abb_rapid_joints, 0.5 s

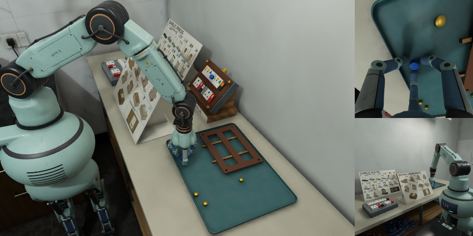R joints 115 55 93 7 34 12, -247 -493 19, 0 0 -100, -68 -73 0, 35, tips 0 -25 146, 22 13 146, -22 13 146. Torso joints 317. Base. Camera -894 -252 792, 73 -24 -64, -32 -95 0
MoveAbsJ [115.2,55.5,92.6,7.4,34.1,11.6], vmax, fine, tool0;
g_MoveTo 34.5;
Set_thumb [0.0,-24.9,146.3];
Set_index [21.5,12.8,146.2];
Set_middle [-22.3,13.0,146.4];
Set_torso [316.8];
Set_base [0.0,0.0,0.0];

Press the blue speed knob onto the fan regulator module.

g_MoveTo 3.3;
Set_thumb [0.0,-9.8,142.8];
Set_index [5.4,3.4,140.9];
Set_middle [-5.7,3.1,141.1];
Set_base [0.1,0.0,0.0];
